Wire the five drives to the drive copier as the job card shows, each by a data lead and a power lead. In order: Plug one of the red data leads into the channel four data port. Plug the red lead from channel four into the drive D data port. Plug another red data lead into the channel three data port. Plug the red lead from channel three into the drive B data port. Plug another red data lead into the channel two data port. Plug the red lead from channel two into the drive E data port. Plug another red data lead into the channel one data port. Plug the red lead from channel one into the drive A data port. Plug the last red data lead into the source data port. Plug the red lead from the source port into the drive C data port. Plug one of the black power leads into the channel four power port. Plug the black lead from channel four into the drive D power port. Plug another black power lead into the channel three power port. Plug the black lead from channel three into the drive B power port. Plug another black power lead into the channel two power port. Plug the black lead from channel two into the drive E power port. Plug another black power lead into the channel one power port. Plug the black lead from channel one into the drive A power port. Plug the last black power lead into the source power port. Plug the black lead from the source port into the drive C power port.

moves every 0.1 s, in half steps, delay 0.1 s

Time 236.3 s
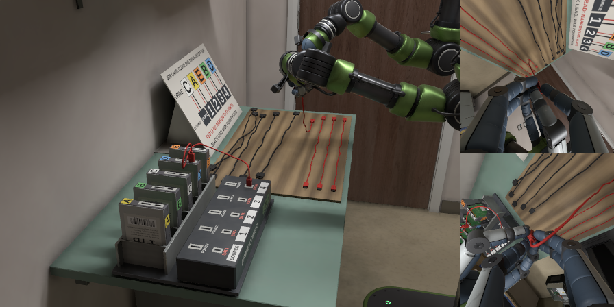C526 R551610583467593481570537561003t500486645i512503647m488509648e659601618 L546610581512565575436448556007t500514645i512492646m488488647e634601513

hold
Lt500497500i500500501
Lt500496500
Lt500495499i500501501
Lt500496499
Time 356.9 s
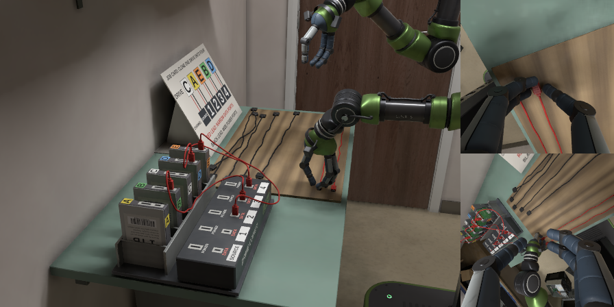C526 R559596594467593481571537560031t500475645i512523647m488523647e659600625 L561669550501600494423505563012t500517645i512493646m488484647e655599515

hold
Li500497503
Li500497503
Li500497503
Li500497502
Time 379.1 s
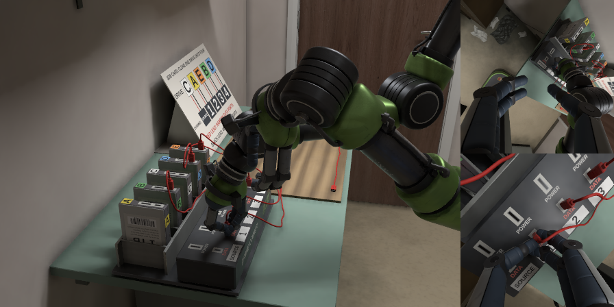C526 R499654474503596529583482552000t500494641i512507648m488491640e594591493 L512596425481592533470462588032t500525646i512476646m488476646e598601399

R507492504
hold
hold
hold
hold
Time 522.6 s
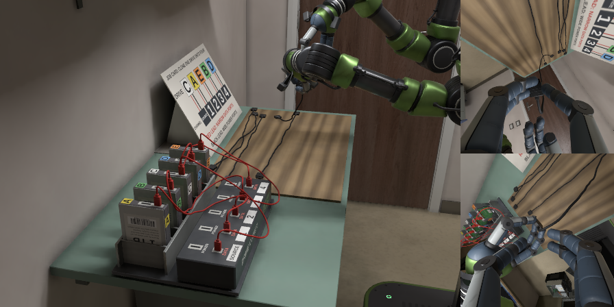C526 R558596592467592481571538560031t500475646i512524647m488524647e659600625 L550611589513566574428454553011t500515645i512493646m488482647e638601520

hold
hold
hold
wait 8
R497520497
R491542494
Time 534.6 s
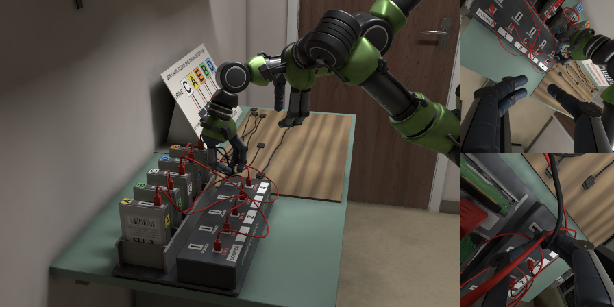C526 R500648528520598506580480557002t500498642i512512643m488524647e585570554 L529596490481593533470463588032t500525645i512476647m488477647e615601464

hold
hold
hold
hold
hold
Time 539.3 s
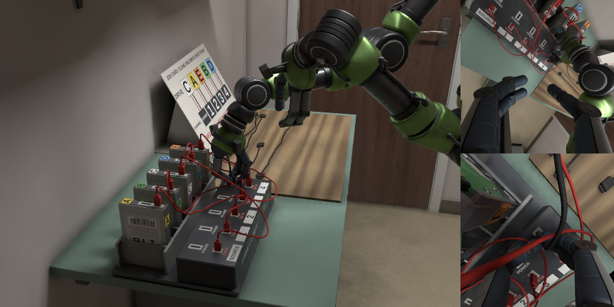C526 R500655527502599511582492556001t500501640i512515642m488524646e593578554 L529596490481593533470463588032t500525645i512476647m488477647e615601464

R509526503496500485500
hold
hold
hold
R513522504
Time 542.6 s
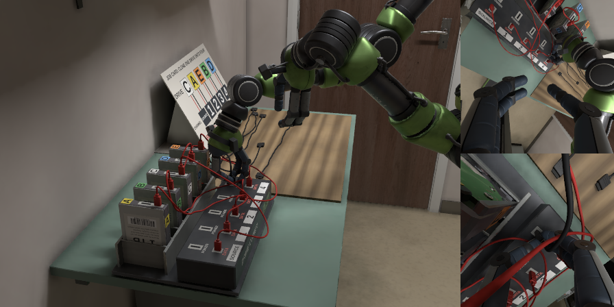C526 R500654527509599509581488557001t500501641i512514643m488523647e592577554 L529596490481593533470463588032t500525645i512476647m488477647e615601464

Rt500458504i500521504m500508500
R507500501t500451502i500526503m500510500
Rt500473501i500516501m500510500
Rt500486500i500503500m500507500
R501504501t500496501
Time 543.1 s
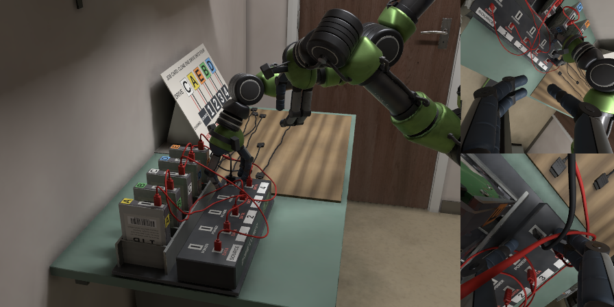C526 R501654527509599509582488557056t500461644i512536647m488532647e592577554 L530596491481593533470463588032t500525645i512476647m488477647e615601464

R501494501i500497499
R503480503t500497501 L501498501
R503470503t500499501
R504456501t500505500
R504430501t500507500
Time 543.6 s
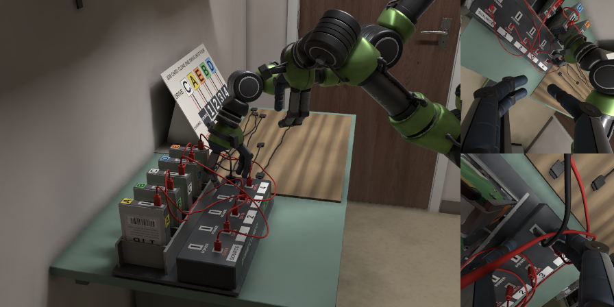C526 R501651527509599509581487557058t500459645i512533646m488535647e592577555 L529596491482593533470463588032t500525645i512476647m488477647e615601464

R504402501m500500499
R501378501m500499499
R501366501m500498500
R503360506500502500500t500501500
R507360515
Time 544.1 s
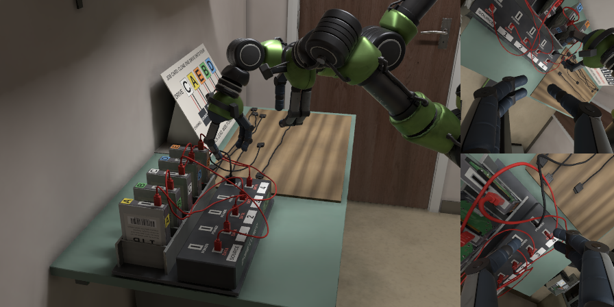C526 R501630527509599509582488557051t500465645i512533646m488534646e594579555 L529596491481593533470463588032t500525645i512476647m488477647e615601464

R512370539499506501500
R519388566497510500500
R527428596497516497500
R530470618496518493500
R531512628497520492500
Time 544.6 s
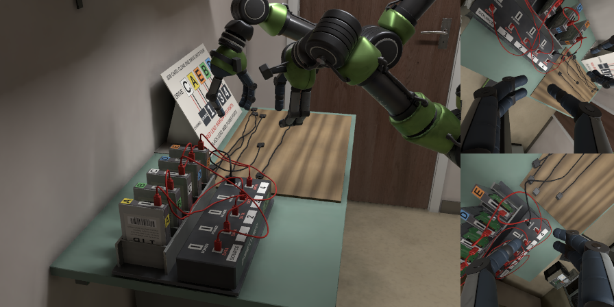C526 R503608538509599507585489551050t500466645i512533646m488533647e593579558 L529596490481593533470463588032t500525645i512476647m488477647e615601464

R530538630497520492500
R530554627497520492500
R530562624498520493500
R531568623499520496500
R533570621500518497500
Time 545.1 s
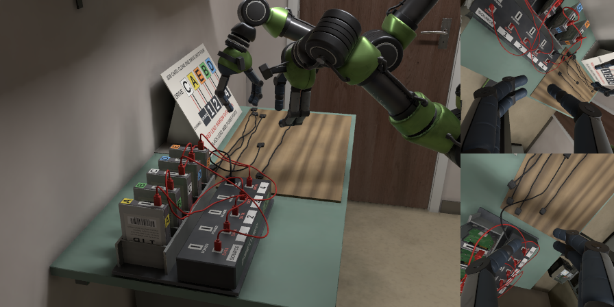C526 R509616564515599503591485539050t500466645i512533646m488533647e599584569 L529596491481593533470463588032t500525645i512476647m488477647e615601464

R533570621500520500500
R534572620500520500500
R534572620501520504500
R536572618503520506500
R537570617503520508500
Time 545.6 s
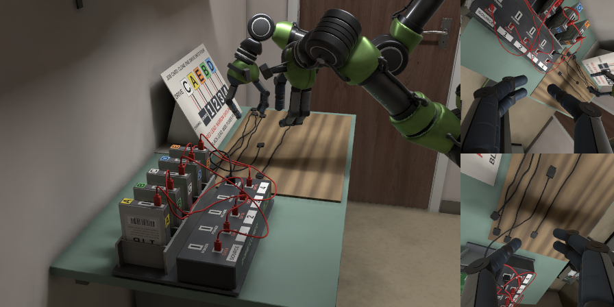C526 R515631588515599500595485526050t500466645i512533646m488533647e607589578 L529596491481593533470463588032t500525645i512476647m488477647e615601464

R540570617504520510500
R541570615506522511500
R540568614507522513500
R538562604509520514500
R534552589510516513500
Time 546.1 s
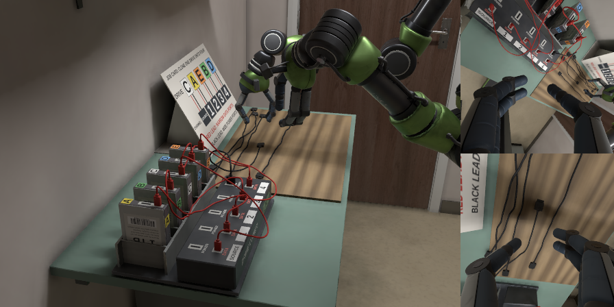C526 R523646612508600501599491512050t500466645i512533646m488533647e616593583 L529596491481593533470463588032t500525645i512476647m488477647e615601464

R523534559507512510500
hold
hold
hold
R503500500
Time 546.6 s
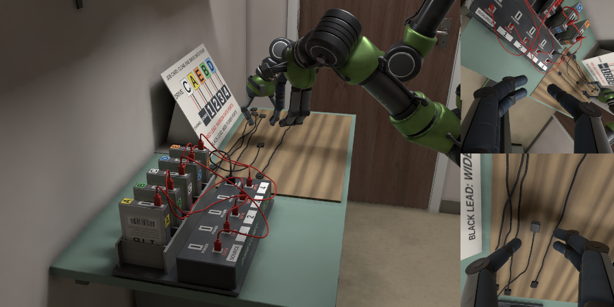C526 R526651621504600504600496505050t500466645i512533646m488533647e621594585 L529596491481593533470463588032t500525645i512476647m488477647e615601464

hold
hold
hold
L501498499
L500498497
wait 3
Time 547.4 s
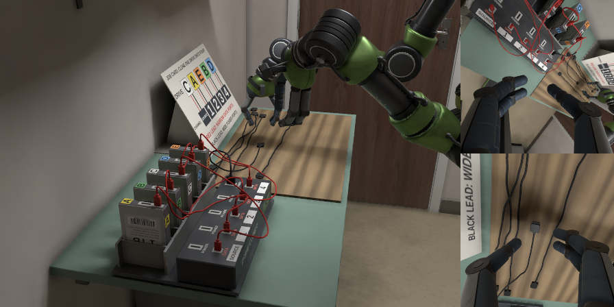C526 R526652621504600504600496505050t500466645i512533646m488533647e621595585 L529595491481593533470463588032t500525645i512476647m488477647e615601464

hold
Rt500512500i500482500m500488500
Ri500485502
Ri500484501
Ri500486499
Ri500489499
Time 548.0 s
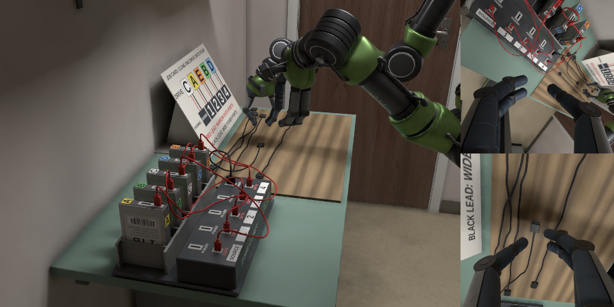C526 R526652621503600504600496505025t500477645i512517648m488522647e621595585 L529595491481593533470463588032t500525645i512476647m488477647e614601464

hold
hold
hold
hold
R500524500500498500500
R497550503500496500500
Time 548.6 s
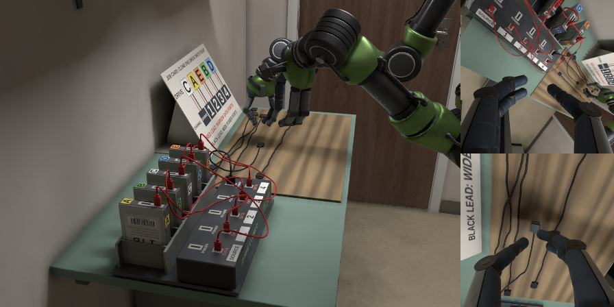C526 R526652621503600504600496505020t500478645i512508647m488521646e621595585 L529595491481593533470463588032t500525645i512476647m488477647e614601464

R496572504500494500500
R496576504500494500500 L503500500
R499566501
R500552500500498500500
R501534499
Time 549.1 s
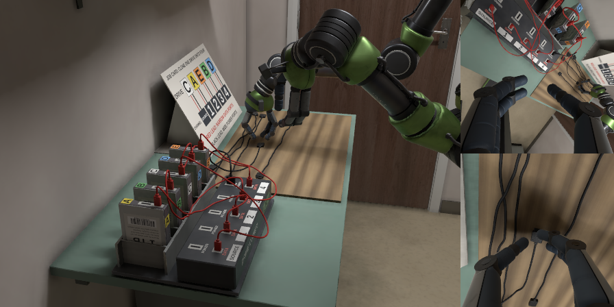C526 R525665622504600504600496508020t500478645i512508647m488521646e619593586 L529596491481593533470463588032t500525645i512476647m488477647e615601464

R501522499
R501514499
R503510500
R503508500
Ri500501500
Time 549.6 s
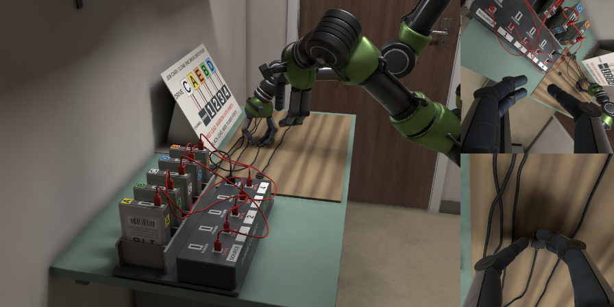C526 R525669622504600504600496508019t500478645i512507646m488521646e617593587 L529596490481593533470463588032t500525645i512476647m488477647e615601464

hold
Ri500503501
Ri500503502
Ri500504503
Rt500507500m500495500
Ri500504503
Ri500504503m500495500
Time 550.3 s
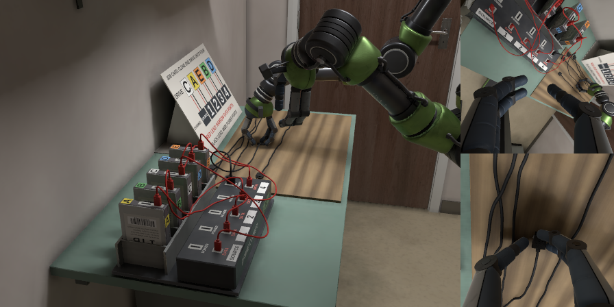C526 R525669622504600505600496508018t500479645i512508646m488521647e617593587 L529596490481593533470463588032t500525645i512476647m488477647e615601464

Rm500492499
Rm500490498
Rt500502500m500487497
Rt500503500i500506502m500486496
Rt500504500m500485495
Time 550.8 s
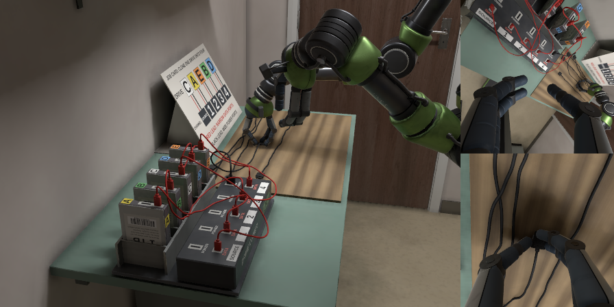C526 R525669622504600505600496508012t500483646i512507647m488517648e617593587 L529596490481593533470463588032t500525645i512476647m488477647e615601464

Rt500505500i500508502m500485494
hold
hold
Rt500501498i500499500m500500499
Rt500502496i500497499m500499498
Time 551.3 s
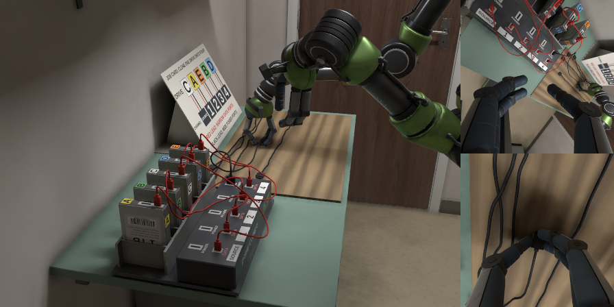C526 R525669622504600505600496508013t500483647i512510647m488517647e617593587 L529596490481593533470463588032t500525645i512476647m488477647e615601464

Rt500503495i500495499m500498497
Rt500504496i500493499m500496497
R503502497t500506498i500493499m500495498
R503496497t500507500m500493499
R501492496
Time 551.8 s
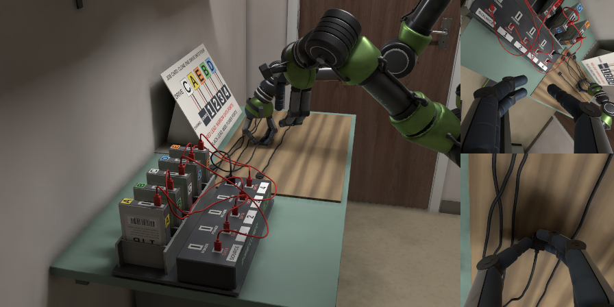C526 R525669622504600505600496508012t500483643i512507647m488518645e617593587 L529596491481593533470463588032t500525645i512476647m488477647e615601464

R503486497
R501480499t500500501i500507501m500496500
R503470500t500499502i500512502m500494500
R503464500i500513502m500492500
R503458500t500502500i500503500m500490498
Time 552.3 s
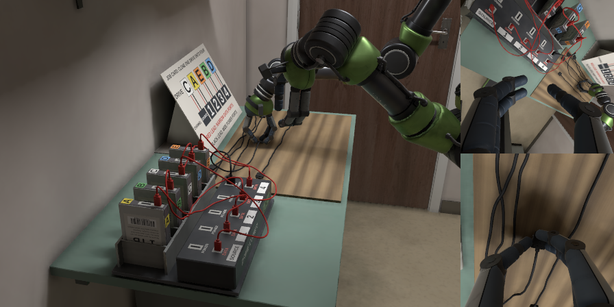C526 R525667622504600504600496508013t500483646i512509647m488518647e618593586 L529596491481593533470463588032t500525645i512476647m488477647e615601464

R501460499t500505498i500496499m500490496
R501470499t500507496i500494499m500491495
hold
hold
Rt500504499i500498500m500501500
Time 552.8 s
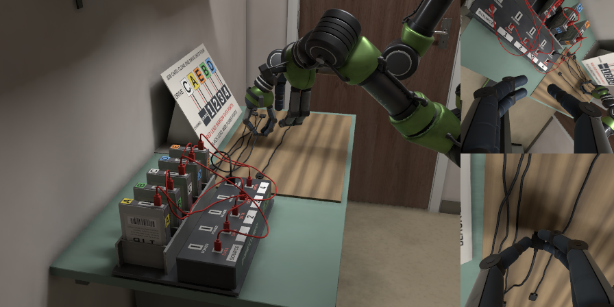C526 R525660622504600504600496508013t500482646i512509647m488516647e619594586 L529596491481593533470463588032t500525645i512476647m488477647e615601464

Rt500505499i500497500
Rt500506499i500497500
Rt500506499i500497500m500496498
Ri500499500m500492498
Rt500504500i500501500m500489497
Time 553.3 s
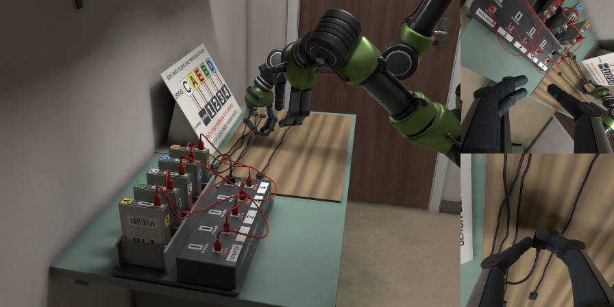C526 R525660622504600504600496508010t500486646i512506647m488520647e619594586 L529596491481593533470463588032t500525645i512476647m488477647e615601464

hold
R503478500 L506500520500502497500
R503444500t500499498i500502500m500496499 L513502555501506490500
R506416494494500503500t500499496i500501500m500494498 L520506592503510486500
R514406486486502506500t500500495i500501500m500493497 L526506620503512483500
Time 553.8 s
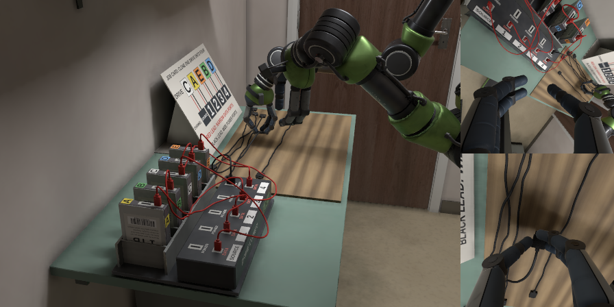C526 R525657622504600504600496509012t500484647i512507647m488518647e619594586 L529596493483593533470463588032t500525645i512476647m488477647e614601464

R522414474476504510500t500503496i500502500m500491497 L529508631503512483500
R531424466469504515500t500505499 L533506635501512484500
R536434460465502519500t500508501i500502501 L534506637501512487500
R542440454461500520500 L537506637500510492500
R545444451459498522500 L537506637500508494500
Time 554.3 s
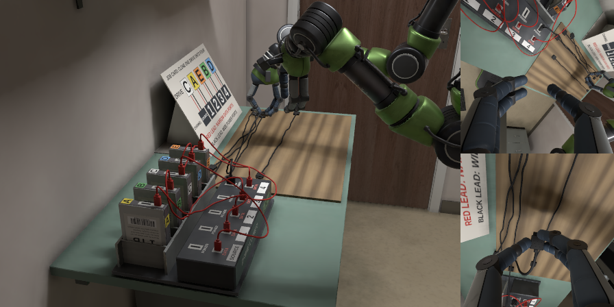C526 R529639616494599487600507506013t500483645i512509647m488517647e628597584 L536598522498594534474466591032t500525645i512476647m488477647e610600468

R546446450459498525500 L540506637500508497500
R547448448459498525500i500497499m500499500 L540504637
R547448446461498526500i500495498m500498499 L540504637501506504500
R549448447461498526500i500494498m500495499 L541502635502504507500
R550446446461498526500i500495498m500491497 L543502634503504511500
